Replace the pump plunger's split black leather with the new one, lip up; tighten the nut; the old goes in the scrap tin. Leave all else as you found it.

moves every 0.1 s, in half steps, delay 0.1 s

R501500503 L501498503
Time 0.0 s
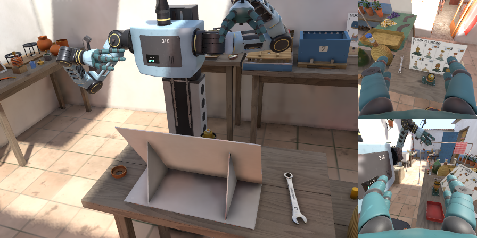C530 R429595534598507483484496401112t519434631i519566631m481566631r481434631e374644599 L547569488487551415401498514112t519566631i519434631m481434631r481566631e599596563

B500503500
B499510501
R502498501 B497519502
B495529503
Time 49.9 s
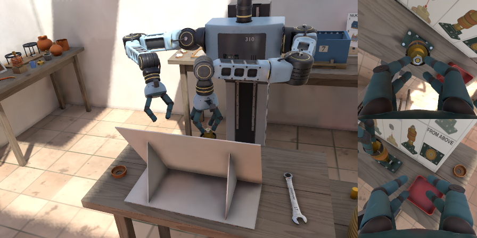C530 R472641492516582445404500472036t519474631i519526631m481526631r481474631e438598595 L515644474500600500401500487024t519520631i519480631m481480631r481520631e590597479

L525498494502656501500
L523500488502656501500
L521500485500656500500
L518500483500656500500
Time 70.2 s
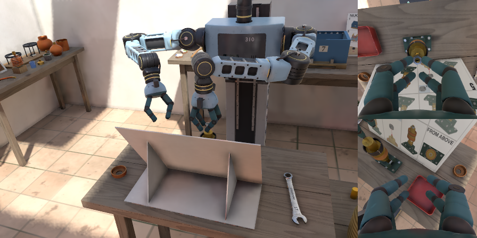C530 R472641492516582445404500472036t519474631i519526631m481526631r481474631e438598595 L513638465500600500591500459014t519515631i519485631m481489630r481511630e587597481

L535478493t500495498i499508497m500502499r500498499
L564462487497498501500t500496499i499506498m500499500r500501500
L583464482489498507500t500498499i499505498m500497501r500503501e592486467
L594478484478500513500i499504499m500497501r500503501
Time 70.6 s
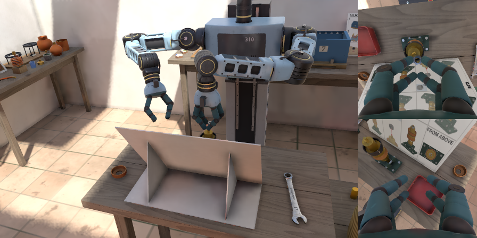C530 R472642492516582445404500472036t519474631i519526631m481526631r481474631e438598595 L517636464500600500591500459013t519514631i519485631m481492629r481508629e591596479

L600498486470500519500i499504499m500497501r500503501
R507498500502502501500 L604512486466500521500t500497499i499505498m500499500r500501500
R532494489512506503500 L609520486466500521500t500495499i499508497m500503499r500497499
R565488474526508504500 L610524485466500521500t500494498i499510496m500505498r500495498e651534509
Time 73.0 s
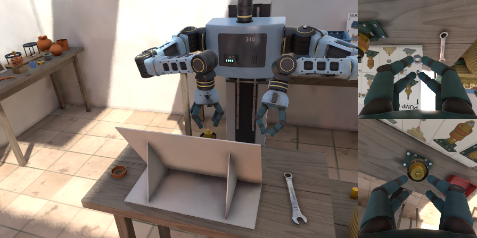C530 R515640474500600500400500491036t519474631i519526631m481526631r481474631e462600528 L564641455469582451590508457014t519515632i519485631m481490630r481510630e656603487

Li499503499
Li499502499r500502500
Lt500499499i499502499
Li499502499m500499500
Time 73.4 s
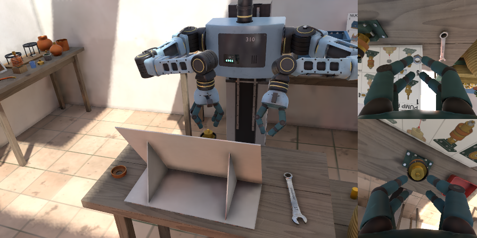C530 R515640474500600500400500491036t519474631i519526631m481526631r481474631e462600528 L564641455469582452590508457014t519515631i519484631m481488631r481512630e656603487

L498500503t500498500i499504499m500500499r500499500
R498498503 L496500502t500496499i499507498m500504499r500496499
Lt500493498i499511496m500508497r500492497
L498498503t500494498i499509497m500506498r500494498
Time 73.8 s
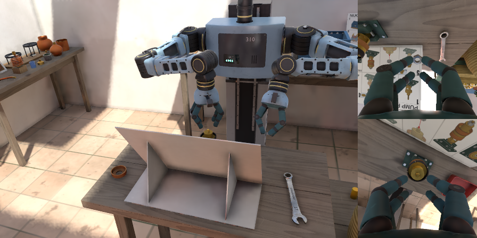C530 R515640474500600500400500491036t519474631i519526631m481526631r481474631e462600528 L563641455469582452590508457014t519515631i519485631m481488630r481512630e656603487

Lt500495498i499507497m500502499r500498499
R499500502 Lt500496499i499506498m500498501r500502501
Lt500497499i499505498m500497501r500503501
Lt500498499i499504499m500497501r500503501
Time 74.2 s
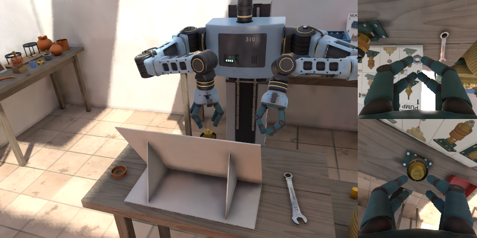C530 R515640474500600500400500491036t519474631i519526631m481526631r481474631e462600528 L563641455469582452590508457013t519514631i519485631m481492629r481508629e656603486

R499506502 Li499503499m500497501r500503501
R499522502 Li499503499m500497501
R499532502 Li499505498m500499500r500500501
R498536503 Lt500496499i499507498m500502499r500498499
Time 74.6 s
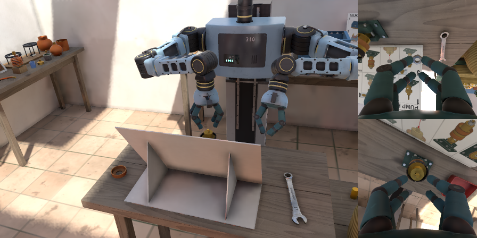C530 R515641474500600500400500491036t519474631i519526631m481526631r481474631e462601528 L563641455469582452590508457014t519515631i519485631m481489630r481511630e656603486

R498530503 Lt500495499i499508498m500504499r500496499
R500524504 Li499508498r500497499
R501516503 Lt500496499i499507498m500501500r500499500
Lt500497499i499505498m500499500r500501500
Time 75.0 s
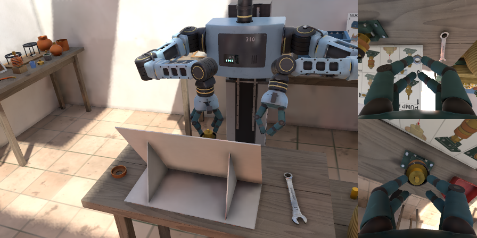C530 R514646474500600500400500491036t519474631i519526631m481526631r481474631e462603529 L563641455469582452590508457013t519514631i519485631m481491629r481508629e656603486

Li499504498m500497501r500503501
Lt500498499i499504499
Li499504499m500497501r500503501
Lt500499500i499503499
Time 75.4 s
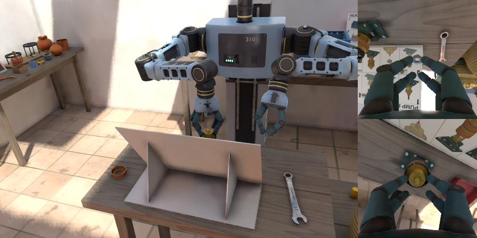C530 R515648474500600500400500491036t519474631i519526631m481526631r481474631e462604529 L563641455469582452590508457014t519515631i519485631m481490630r481510630e656603486

Li499503499
R499500502t500506500i500494500m500494500r500506500 Li499503499
Li499503499
Rt500506500i500494500 Li499503499r500501500
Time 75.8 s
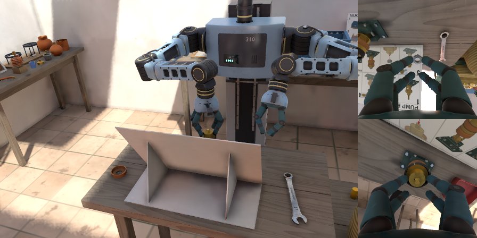C530 R515648474500600500400500491034t519475631i519525631m481525631r481475631e462604529 L563641455469582452590508457014t519515632i519485631m481488630r481512630e656603486

Rt500500499i500499500m500495500r500505500 Li499503499m500499500
Rt500511496i500483494m500484494r500516494 Li499502499
Rt500522491i500467484m500470485r500530485 Li499502499
Rt500528487i500460477m500466479r500534479
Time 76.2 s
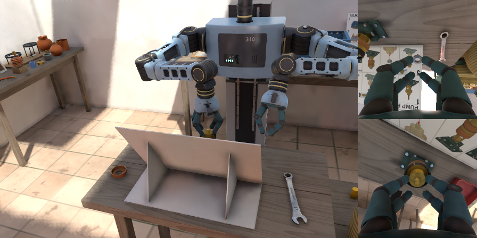C530 R515648474500600500400500491027t519479631i519522631m481516630r481484630e462604529 L563641455469582452590508457014t519515632i519485631m481487630r481512630e656603486

Rt500525489i500463480m500479487r500521487
Rt500524490i500465482m500482490r500518490 Lt500498499i499503499
Rt500522491i500467483m500484491r500516491 Li499503499
Rt500521492i500468485m500486492r500514492 Li499503499
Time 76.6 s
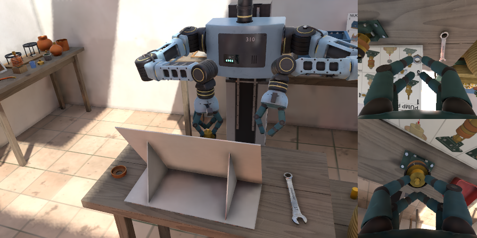C530 R515648474500600500400500491024t519480630i519521631m481505626r481495626e462604529 L563641455469582452590508457014t519515631i519484631m481487630r481512630e656603486

Rt500520493i500469486m500487493r500513493 Lt500497499i499505499m500502500r500498500
Rt500519493i500470487m500488494r500512494 Lt500496499i499507498m500504499r500496499
R501496503t500518493i500472487m500489494r500511494 Li499508498m500504499
R501492503t500517494i500473488m500490495r500510495 Li499506498m500502499r500498499
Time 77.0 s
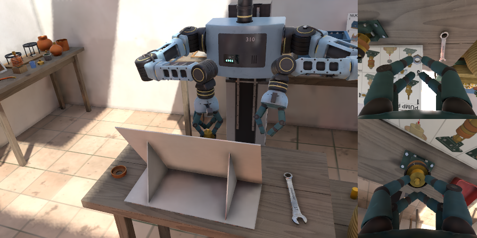C530 R515648474500600500400500491025t519480631i519521631m481505626r481494626e462604529 L563641455469582452590508457014t519515631i519485631m481489630r481511630e656603486

R501488503i500474489m500491495r500509495 Lt500497499i499504499m500499500r500501500
R498482503m500492496r500508496 Li499504499
R498474503t500516495i500475490 Lt500498499i499503499m500498501r500502501
R499466502 Li499503499m500498501r500502501
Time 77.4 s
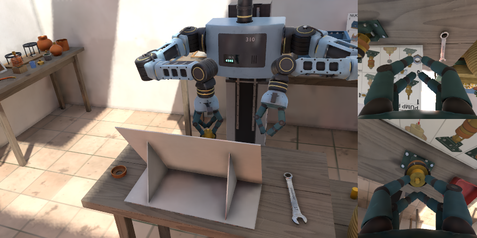C530 R515647474500600500400500491025t519480631i519521631m481505626r481494626e462603529 L563641455469582452590508457014t519515631i519485632m481490629r481510629e656603486

R501460503i500476490m500493496r500507496 Li499503499
R501456503t500515495i500476491m500493497r500507497e500464496 Li499503499
R498452508500502500500i500477491m500494497r500506497e496458500 Li499503499m500499500r500501500
R492450516500508500500t500514496i500478492m500495498r500505498e490458505 Li499503499
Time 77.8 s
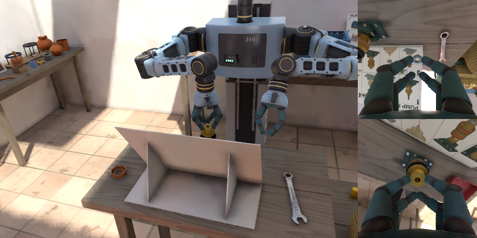C530 R515641474500600500400500491025t519480631i519521631m481506626r481494626e462600528 L563641455469582452590508457014t519515631i519485632m481488630r481511630e656603486

R489456530500518500500e480458514 Li499503499
R483468544500530500500t500513496i500479492m500496498r500504498e473466526 Li499505499m500501500r500499500
R479484555500542500500t500512496i500480493e462478536 Lt500497499i499506498m500502499r500498499
R474498562501548498500i500481493m500498499r500502499 Li499506498
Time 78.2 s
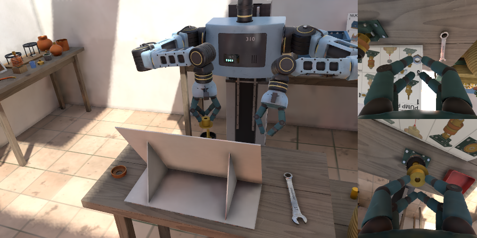C530 R513634478500600499400500499025t519480631i519521631m481506627r481494627e459593530 L563641455469582452590508457014t519515631i519485632m481488630r481512630e656603486

R469512570501546498500t500511496i500482494m500499499 Li499505498
R462534587503538499500i500483494r500501499 Li499505498
R458558594502530501500
R459584592502522501500i500481493m500497499r500503499 Li499506498m500501500r500499500
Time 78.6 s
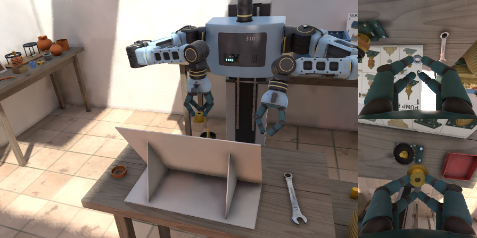C530 R509636488500600499403500523025t519480631i519522631m481507627r481493627e452593538 L563641455469582452590508457013t519515631i519485631m481489629r481510629e656603487

R466606575502514501500t500513496i500479492m500495498r500505498 Lt500496499i499506498
R477626549i500478492 Li499506498r500499500
R489628526r500505498 Li499506498
R497618512i500479492 Lt500497499i499505498
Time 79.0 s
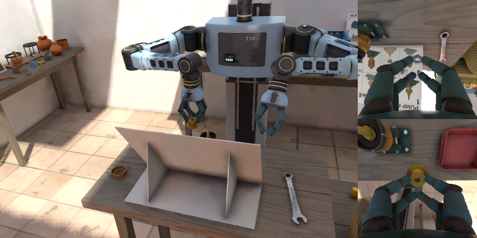C530 R503651500500600500405500532025t519480631i519522631m481506627r481493627e445600549 L563641455469582452590508457013t519515631i519485631m481490629r481510629e656603487

R500598507m500496498r500504498 Li499504499m500499501r500501501
R501572505 Lt500498500i499504499m500498501r500502501
R501552503 Li499503499r500502501
R501534503t500512496i500480493m500497499r500503499 Li499503499
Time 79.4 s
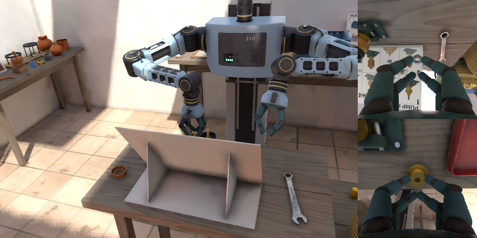C530 R502668501500600501405499532025t519480631i519522631m481506627r481494627e445607551 L563641455469582452590508457014t519515631i519485631m481489630r481510630e656603487

R499522502 Lt500498499i499503499m500498500r500502500
Li499503499
Li499503499
Li499503499
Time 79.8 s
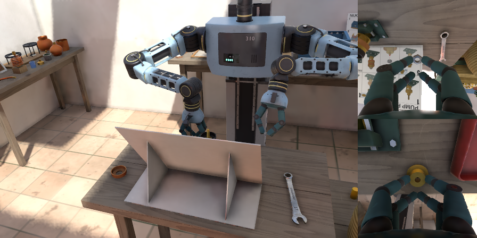C530 R502673501500600501405500532025t519480631i519522631m481506627r481493627e445609551 L563641455469582452590508457014t519515631i519485631m481487630r481512630e656603487

Li499504499m500501500r500499500
Lt500497499i499505498m500502500r500498500
Li499506498m500503499
R502502501t500506498i500489497m500499499r500501499 Li499505498
Rt500501500i500499500m500499500r500501500 Li499504499m500501500
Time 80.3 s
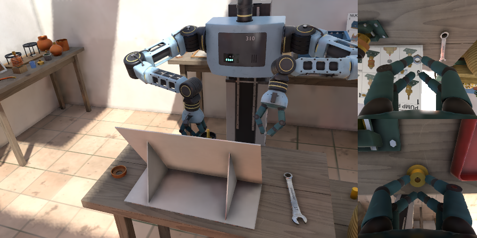C530 R502673501500600500405500532025t519480631i519522631m481506627r481493627e445609551 L563641455469582452590508457014t519515631i519485631m481489630r481511630e656603487

Rt500498500i500502500m500502500r500498500 Lt500498499i499503499m500499500r500501500
Rt500496500i500504500m500504500r500496500 Li499503499m500498501
Rt500491500i500508500m500513502r500487502 Li499503499
Rt500493500i500507499m500516503r500485503 Li499504499
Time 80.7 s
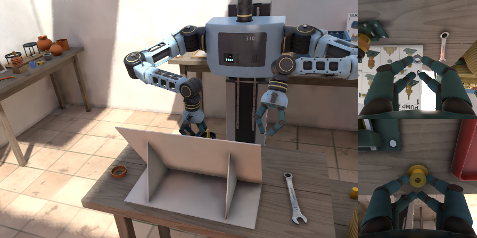C530 R502673501500600500405500532031t519478631i519524632m481508627r481491627e446609551 L563641455469582452590508457014t519515631i519485631m481489630r481511630e656603486

Rt500497500i500502499m500514503r500486503 Lt500497499i499506498m500502499r500498499
Rm500510502r500490502 Lt500496499i499506498
Rt500501500i500498500 Li499506498
Li499506498m500502500r500498500
